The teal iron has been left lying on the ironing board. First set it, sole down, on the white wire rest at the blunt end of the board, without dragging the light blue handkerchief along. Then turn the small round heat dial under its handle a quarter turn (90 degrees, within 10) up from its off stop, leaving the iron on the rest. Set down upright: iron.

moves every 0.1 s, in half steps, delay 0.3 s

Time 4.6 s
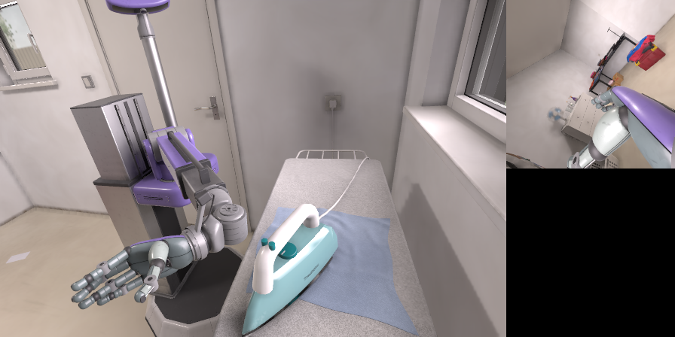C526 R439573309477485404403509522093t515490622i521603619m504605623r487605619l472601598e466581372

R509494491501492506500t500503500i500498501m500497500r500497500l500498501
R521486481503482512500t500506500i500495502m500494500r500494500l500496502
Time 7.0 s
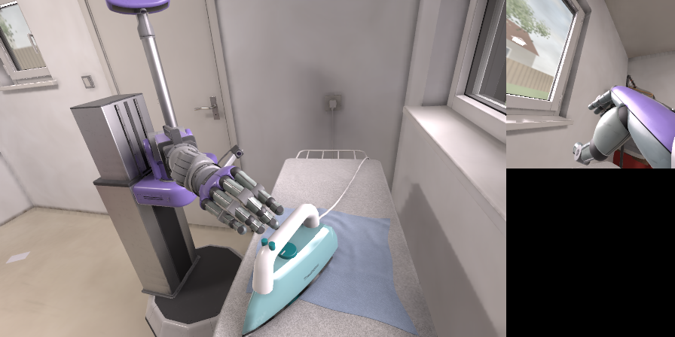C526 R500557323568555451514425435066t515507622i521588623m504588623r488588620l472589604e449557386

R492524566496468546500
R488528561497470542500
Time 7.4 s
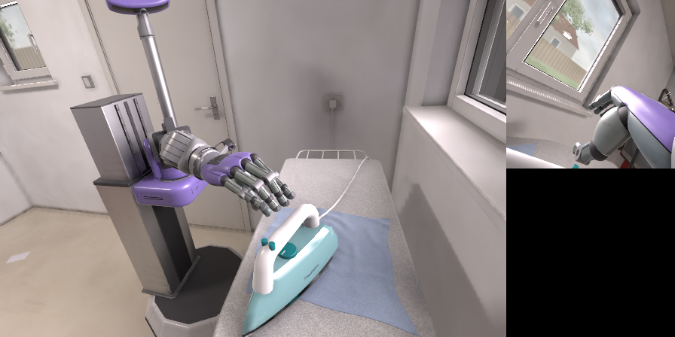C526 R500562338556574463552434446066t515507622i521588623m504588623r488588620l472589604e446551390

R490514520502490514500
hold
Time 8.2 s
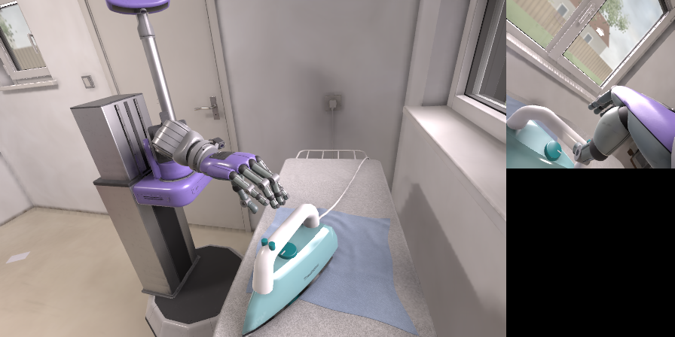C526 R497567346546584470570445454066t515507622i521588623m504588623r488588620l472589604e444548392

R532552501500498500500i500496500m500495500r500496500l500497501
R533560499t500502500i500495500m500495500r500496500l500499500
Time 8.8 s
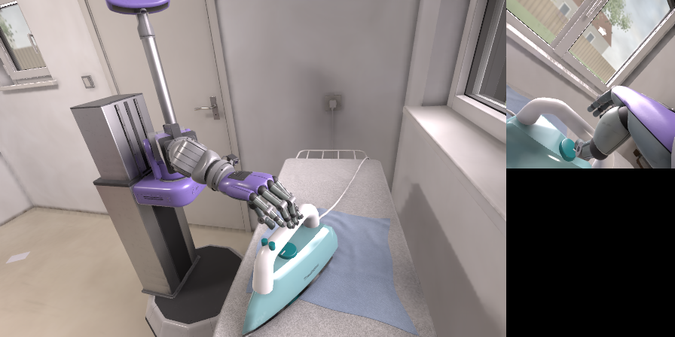C526 R506582345546584471570445455052t515513622i521580623m504579623r488581620l472584606e450559391

Rt500504500i500495500m500495500r500494500l500497501
Ri500494500m500495500r500494500
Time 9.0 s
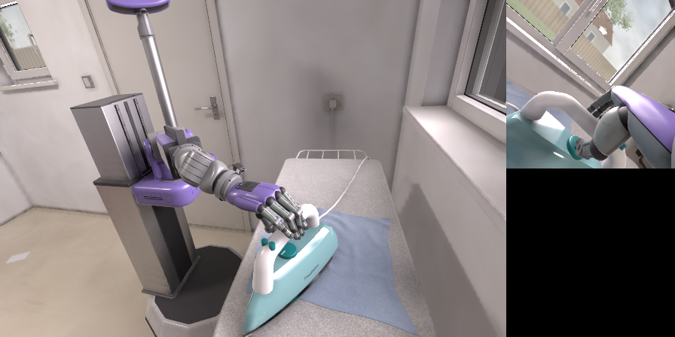C526 R508586344546584471570445455048t515514622i521577623m504576623r488578620l472583606e452563391

Rt500503500i500494500m500495500r500494500l500495501
Rt500504500i500494500m500495500r500494500l500495501
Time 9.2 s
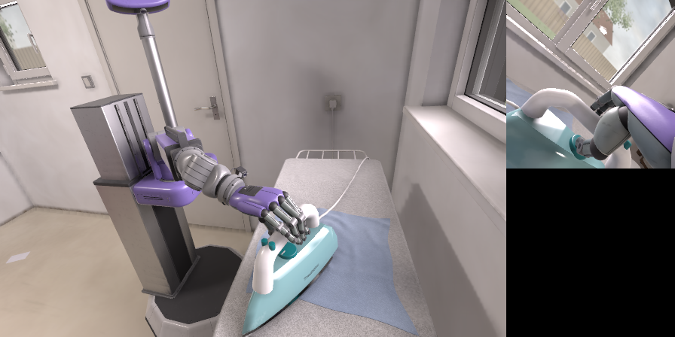C526 R508586344546584471570445455043t515516622i521575623m504574623r488576620l472584606e452563390

Rt500505500i500494500m500495500r500494500l500496501
Rt500505500i500494500m500495500r500494500l500495501
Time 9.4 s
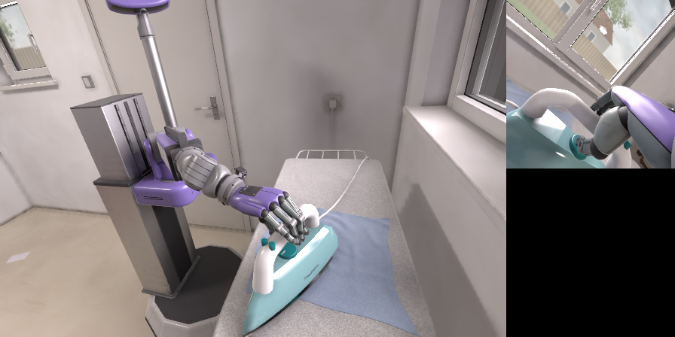C526 R508586344546584471570445455037t515518622i521570623m504570623r488571620l472580607e452563390

Rt499506500i500494499m500495500r500494500l500495500
Rt499506500i500499500m500495500r500494500l500495500
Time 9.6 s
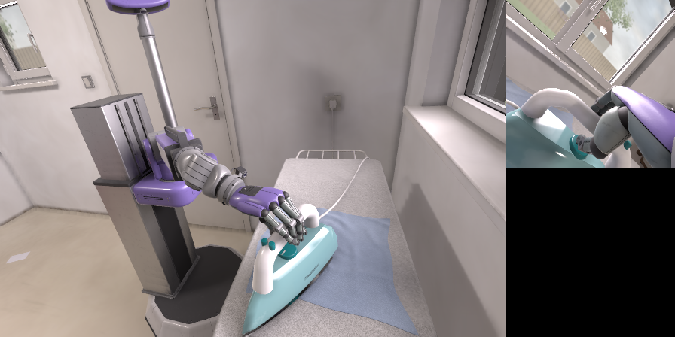C526 R508586344546584471570445455031t516521622i521567623m504566623r488567620l472577607e452563390

R499500502t500506500m500495500r500494500l500495500
Rt500506500m500495500r500494500l500494500
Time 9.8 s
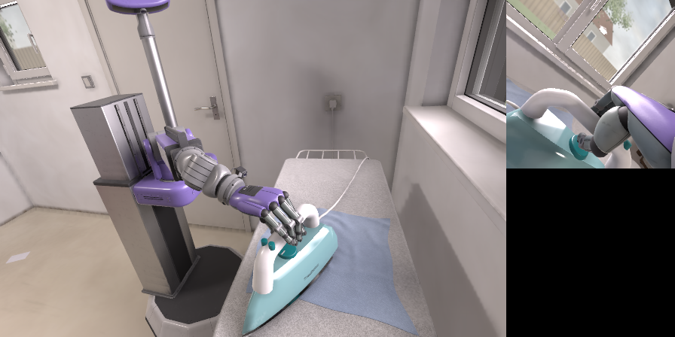C526 R508586344546584471570445455025t515524622i521565623m504563623r488563620l472573608e452563390

Rt500506500m500495500r500494500l501494500
Rt500506500m500495500r500498499l501494500
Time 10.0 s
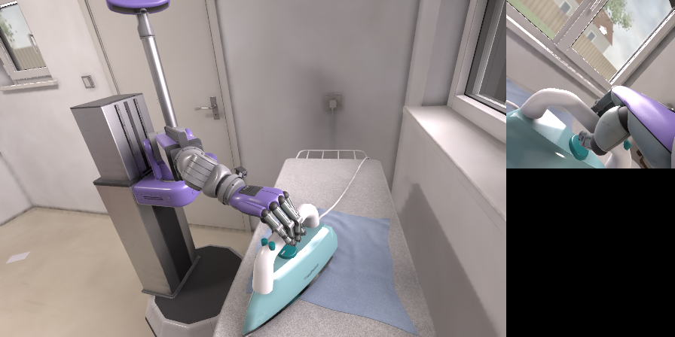C526 R508586344546584471570445454020t515528622i521566623m504560623r488559620l472570608e452563390

Rt500501500l500495500
Rt502517493i499488497m500495497r500495498l500494500
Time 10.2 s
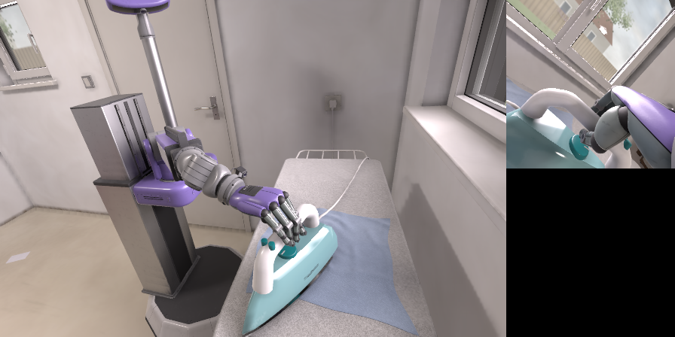C526 R508586344546584471570445455016t515531623i521566623m504557623r487557620l472566608e452563390

Rt504533483i499479494m500491495l500493500
Rt506542473i499473490m501488492r501493497
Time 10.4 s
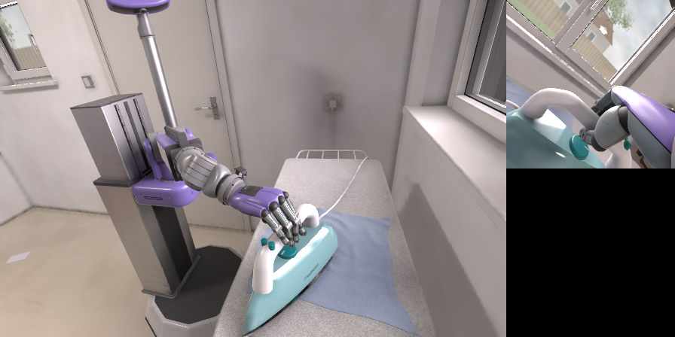C526 R508586344546584471570445455015t515531623i521566623m504556624r487557620l473563608e452563390

Rt506540474i499476491m501489494r501493497
Rt506539475r501494498l501496499
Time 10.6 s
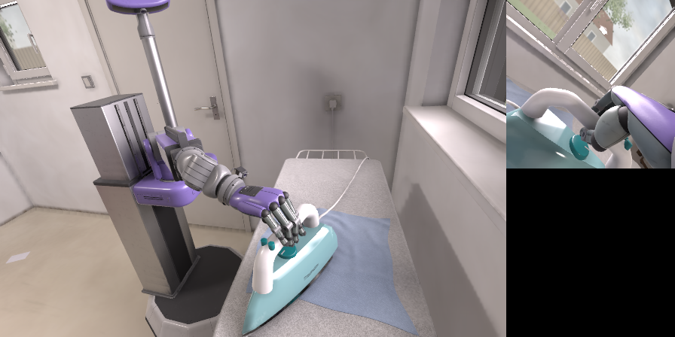C526 R508587344546584471571446455009t516534622i521562622m504554622r487555619l472560608e452563390

Ri499478492m500492497r501497499
Rt503538477m500494497
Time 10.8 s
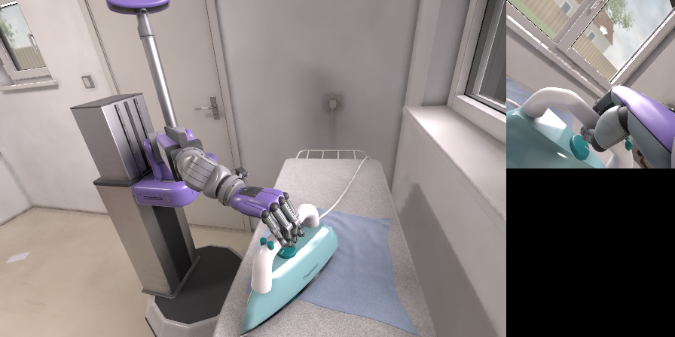C526 R508587344546584471571446455006t516536621i520561622m504552621r487553619l472558608e452563390

Rl501500500
R498484503499500502500
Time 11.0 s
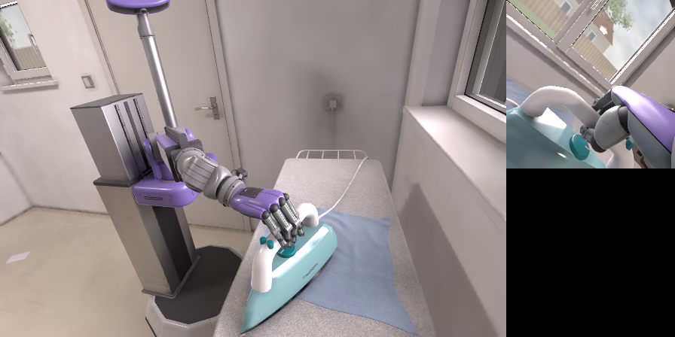C526 R509587344546584471570445455005t518535620i526559622m504551620r488552618l473557607e452564390

R498470503
R499448502i492479492l500496499
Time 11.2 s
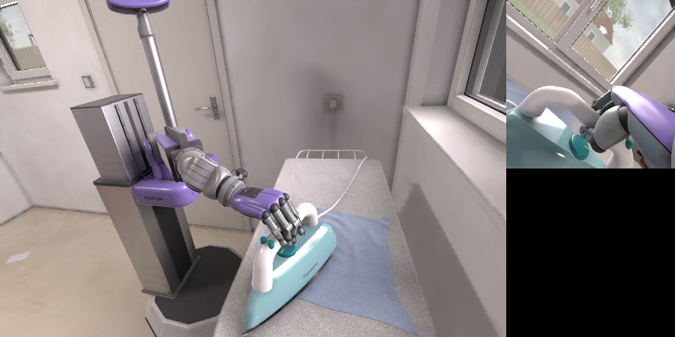C526 R509587344546584471570445454005t518535620i527559622m504551621r488553618l473558607e452564390

R499428502
R501404513
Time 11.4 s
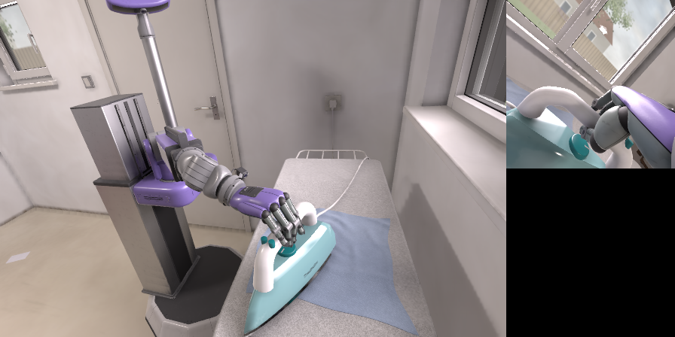C526 R509585344546584471571446455005t517535621i528559622m504551621r488553619l474560608e452562390

R509394531500498500500i490480492m501496498l501498500
R525406555502494501500
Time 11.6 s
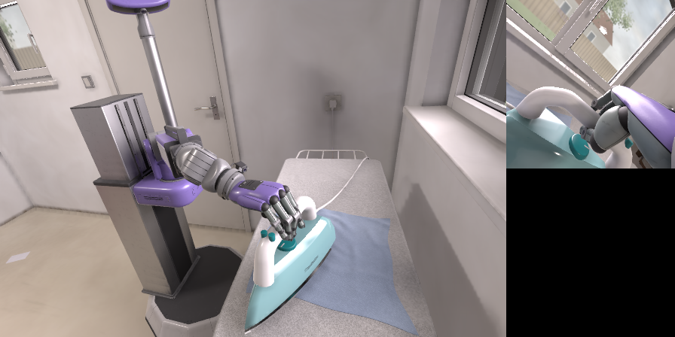C526 R509579344546584471571446455005t517534621i530557622m504550620r488553619l474559608e453557390

R541436576500490503500
R552456592499488502500i502479493l499498500
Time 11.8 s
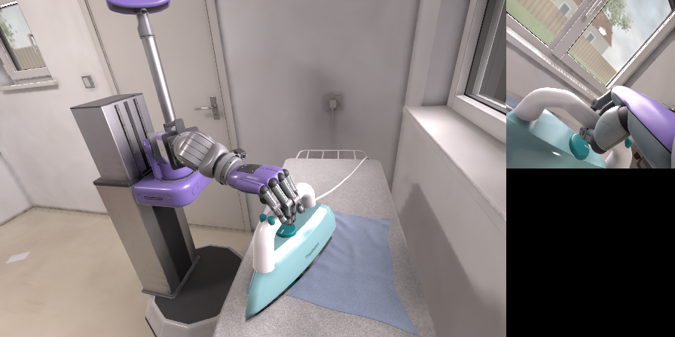C526 R510569346546584471571446455006t517534621i526558622m504551620r488553619l473559608e454549392

R559466596500488500500
R562466596500488500500
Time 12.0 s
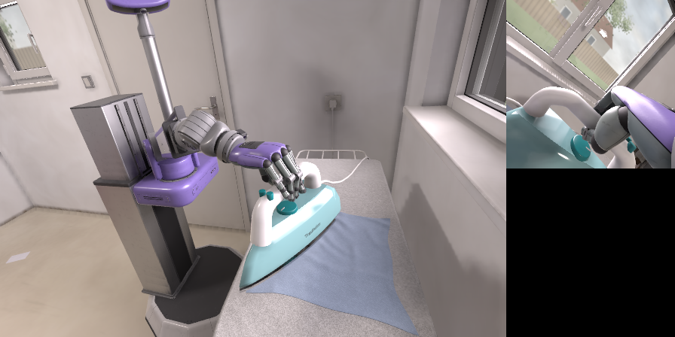C526 R514563354546585473573447457006t514535620i516560622m504550620r488551618l474558607e456544396

R564468593502488501500
R565466591502488501500
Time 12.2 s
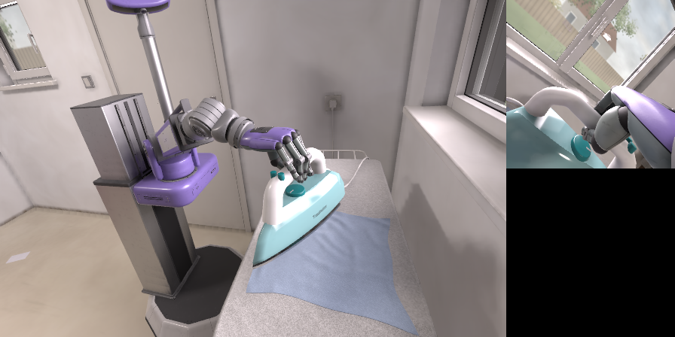C526 R520560363547584474574446460006t514535620i517560622m504551620r488551618l473557607e460541403

R562468592502488501500i503478492r500499500l501498500
R562472596499488502500
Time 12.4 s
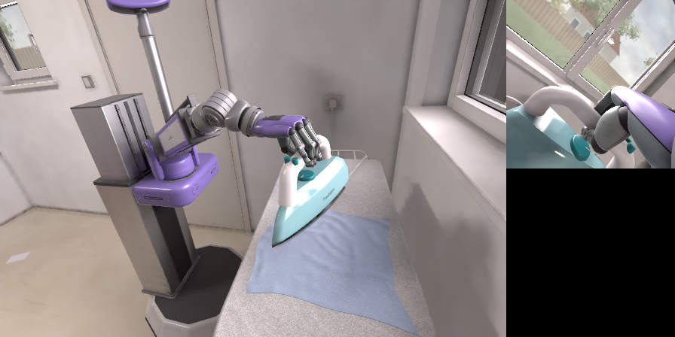C526 R527557373548585476576447463006t514535620i517560622m504551620r488552618l473557607e465539410

R556474597499490502500
R555478599502490501500
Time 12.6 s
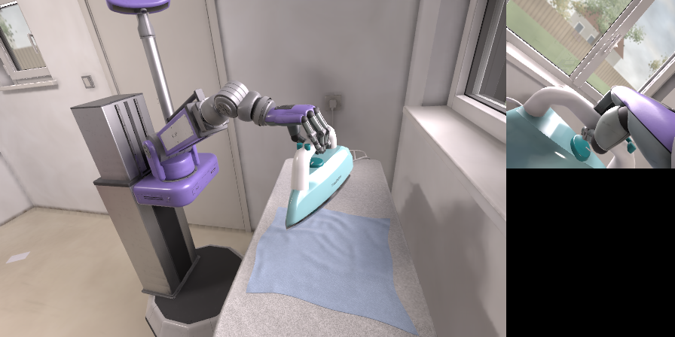C526 R534555382548585479578447466006t514535620i516560622m504551620r488552618l473557607e470537415

R552480602502490501500
R550482602502488501500
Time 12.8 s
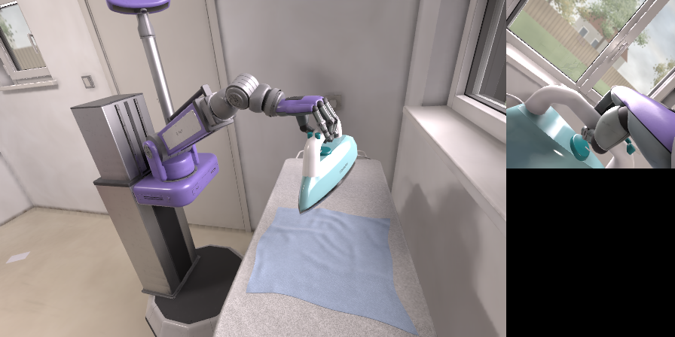C526 R541553392548585480579447469005t515535620i516560622m504551620r488552618l473556607e475536422

R546484604500488500500m500497499l500499500
R543488605502490501500
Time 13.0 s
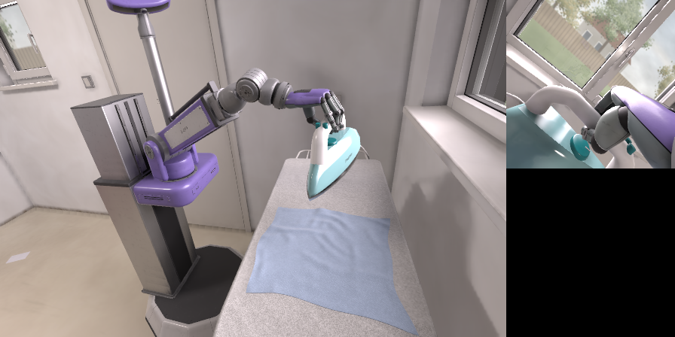C526 R547552403549585482580448471005t515535620i516560622m504551620r488552618l474556607e479535429

R539490607500490503500
R536492607500488503500
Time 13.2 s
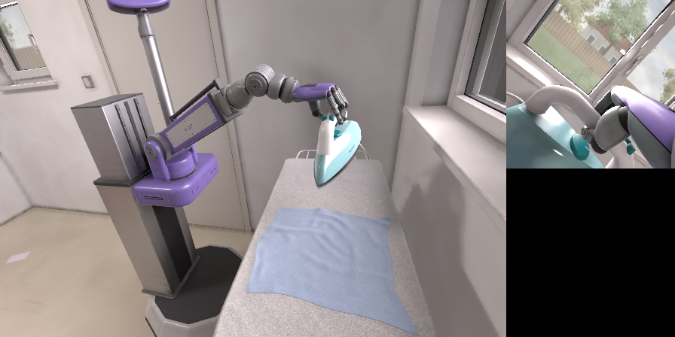C526 R551551411549585483581448473005t515535620i516560622m504551620r488552618l474556607e481534432

R532494607502488501500t505538478i504477491l500498500
R529498610502490501500
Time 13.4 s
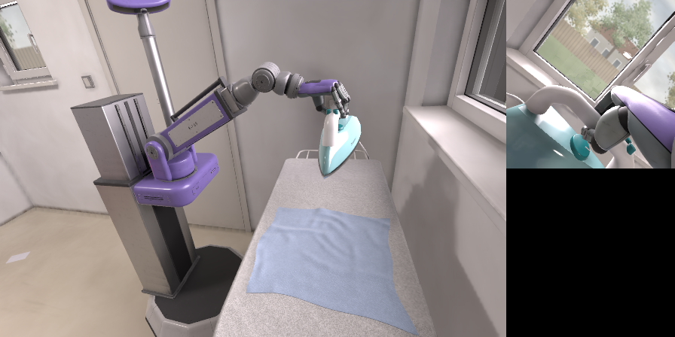C526 R555551422549586485582448476006t515535620i516560622m504551621r488552618l473556607e485534440

R525502612502490501500
R521504611502488501500
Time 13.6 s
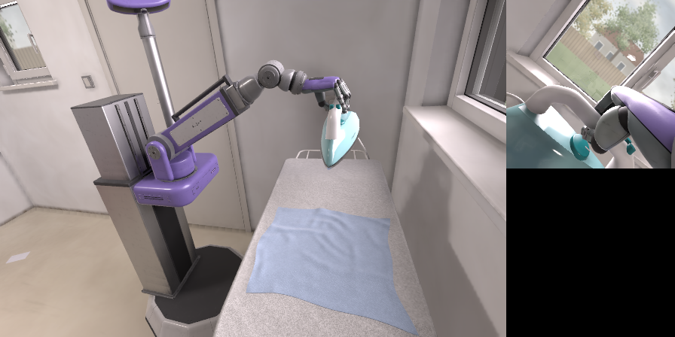C526 R560551436549586487584449480005t515535620i516560622m504551621r488552618l473556607e490534451

R518506609502488501500
R515508609500488503500
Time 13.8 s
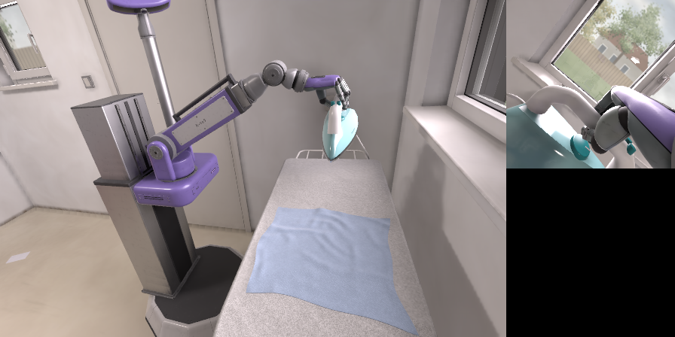C526 R563552447550586489584449482005t515535620i516559621m504551621r488551618l473555607e492534459

R512510610500488503500
R509510600502488501500t504538479l501498500
